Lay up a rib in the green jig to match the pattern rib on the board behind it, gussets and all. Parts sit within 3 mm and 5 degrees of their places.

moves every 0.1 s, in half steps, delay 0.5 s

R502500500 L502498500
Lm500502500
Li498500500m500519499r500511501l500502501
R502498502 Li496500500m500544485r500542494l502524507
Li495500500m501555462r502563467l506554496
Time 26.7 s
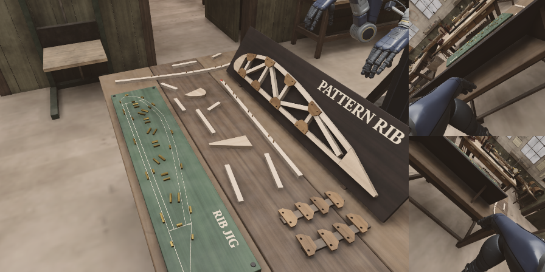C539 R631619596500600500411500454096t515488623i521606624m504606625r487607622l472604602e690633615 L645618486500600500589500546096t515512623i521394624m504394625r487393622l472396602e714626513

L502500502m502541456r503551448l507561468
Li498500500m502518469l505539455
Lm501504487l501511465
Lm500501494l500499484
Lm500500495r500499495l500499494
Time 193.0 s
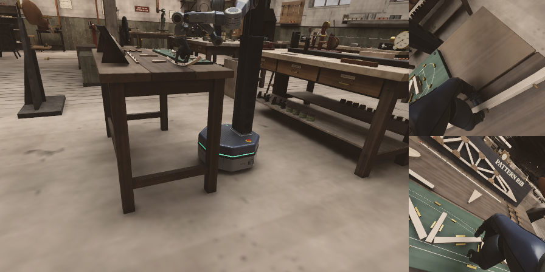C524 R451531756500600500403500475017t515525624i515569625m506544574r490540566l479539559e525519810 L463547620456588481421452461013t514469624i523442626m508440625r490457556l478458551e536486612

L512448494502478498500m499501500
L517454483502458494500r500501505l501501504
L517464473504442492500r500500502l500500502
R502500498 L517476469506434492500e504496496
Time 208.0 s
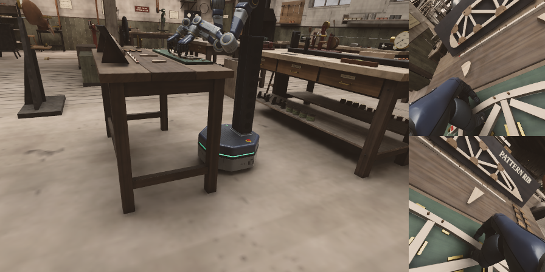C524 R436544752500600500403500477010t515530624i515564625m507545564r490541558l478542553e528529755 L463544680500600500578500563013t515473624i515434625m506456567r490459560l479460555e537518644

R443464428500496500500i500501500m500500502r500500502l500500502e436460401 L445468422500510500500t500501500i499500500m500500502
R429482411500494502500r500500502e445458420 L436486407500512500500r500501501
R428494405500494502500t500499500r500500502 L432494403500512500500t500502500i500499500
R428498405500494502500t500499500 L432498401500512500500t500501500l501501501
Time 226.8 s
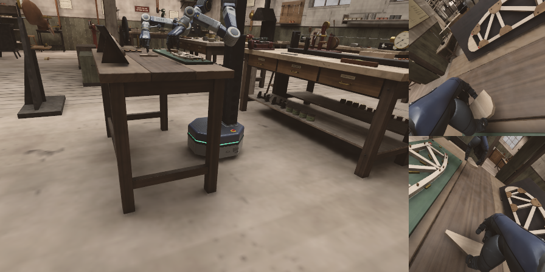C524 R394541726500600500515500401032t514514624i515579625m506543574r490540566l479540559e459500773 L452532653500600499575501566028t515484624i515426625m506455563r490458556l478458551e545510673

L548496512502572500500
L547498514502574500500
L549498514500574498500
L550496512500574498500e497468472
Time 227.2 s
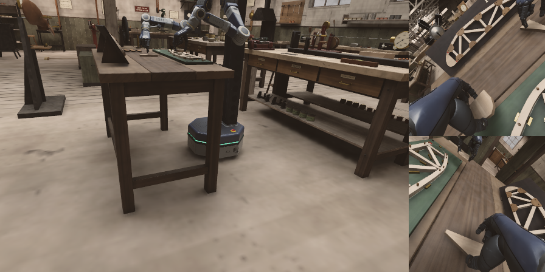C524 R394542726500600500515500401032t514514624i515579625m506543574r490540566l479540559e459500773 L462531656499600500598501517028t515484624i515426625m506455563r490458556l478458551e559507675

L549496514500574498500e491468470
L549496514500574498500e487470471
L547496514500572498500e483472473
L542496512500564498500e485472473
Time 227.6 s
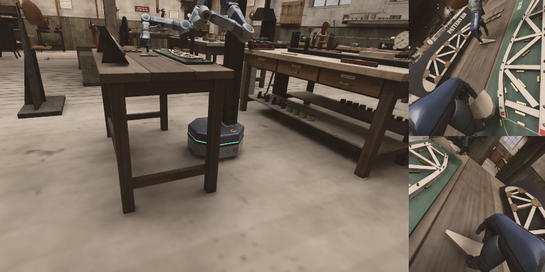C524 R394542726500600500515500401032t514514624i515579625m507543574r490540566l479540559e459500773 L471531658499600500595501470028t515484624i515426625m506455563r490458556l478458551e564503673

L534498511502552498500e493462472
L524498507500534498500e497460474
L516498505500522498500e499468482
L512498504500516498500e497476486
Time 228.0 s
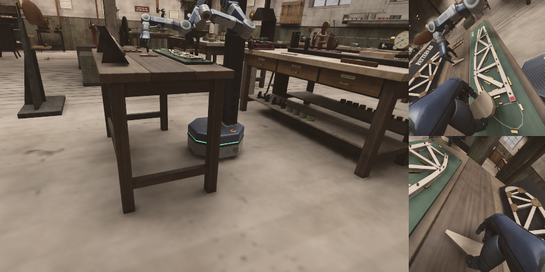C524 R394542726500600500515500401032t514514624i515579625m507543574r490540566l479540559e459500773 L483531661499600500560500420028t515484624i515426625m506455563r490458556l478458551e564497668

L510498504500514498500e496478488
L506498504e498488494
L504498504500504500500e498496498
hold
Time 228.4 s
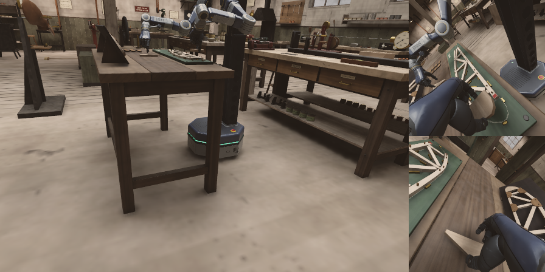C524 R394542726500600500515500401032t514514624i515579625m506543574r490540566l479540559e459500773 L489530663499600500528501404028t515484624i515426625m506455563r490458556l478458551e563490663

hold
hold
hold
L500498502
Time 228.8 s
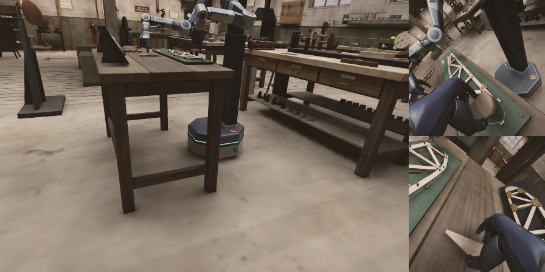C524 R394541726500600500515500401032t514514624i515579625m507543574r490540566l479540559e459500773 L492530664500600500516500401028t515484624i515426625m506455563r490458556l478458551e563486661

R500498504
L500498504
R500498504
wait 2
R502514502500498500500 L502514500
R502528502 L504532496500498500500
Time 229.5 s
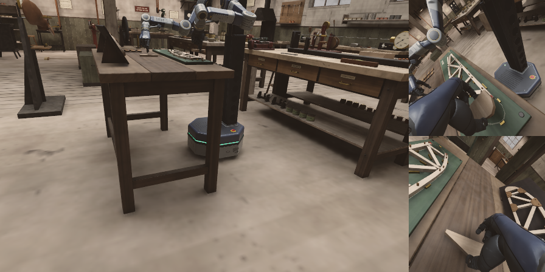C524 R394542726500600500515500401032t514514624i515579625m506543574r490540566l479540559e459500773 L492530664500600500515500401028t515484624i515426625m506455563r490458556l478458551e563486661

R500532504 L506538496
R500526504t500505500i500496500 L506532498t500482496r500499500l500500499
R502514504i500495500 L504518500
R502504502t500505500i500495500
Rt500504500i500495500
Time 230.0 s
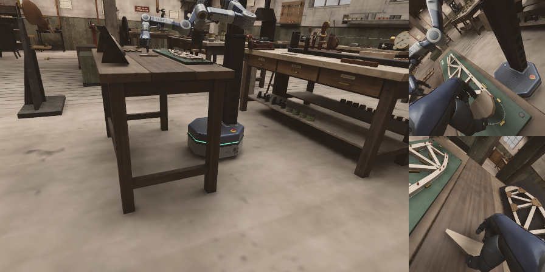C524 R394543726500600500516500401032t514514624i515579625m507543574r490540566l479540559e459500773 L492532664500600500515500401028t515484624i515426625m506455563r490458556l478458551e563486661

Rt500504500i500495500
Rt500504500i500495500
Rt500504500i500495500
Rt500505500i500498500
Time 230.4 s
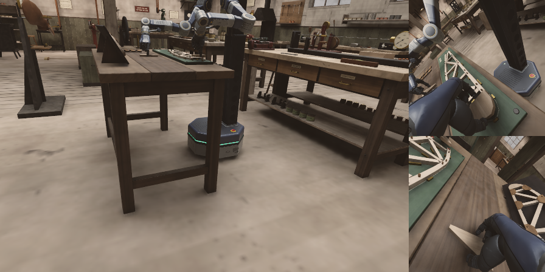C524 R394548726500600500516500401028t515517624i515576625m506543574r490540566l479540559e459502775 L492538663500600501516501401028t514484624i515425625m506455563r490457556l478458551e563489663

Rt501504499i501496499r500500499
Rt501510498i502489498m500500498r500500497l500500498
Rt501516496i502483496m500500497
Rt501516496m500500497r500500497l501500497
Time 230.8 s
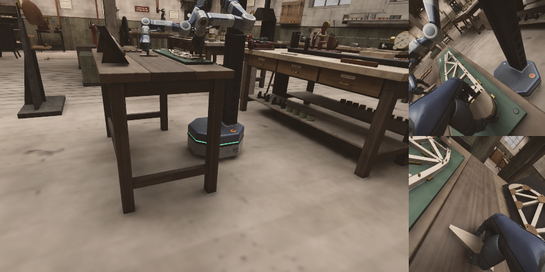C524 R394549726500600500516500401020t515522624i515571625m507543574r490540566l479540559e459502775 L493538663500600501516501401028t514484624i515425625m506455563r490457556l478458551e563489663

Rt501518495i502482495m500500497r500500497
Rm500500497r500500497l501500498
R502494502m500500497r500500497l500500498
R502472502m500500497r500500497l500500498
R502448506e497484486
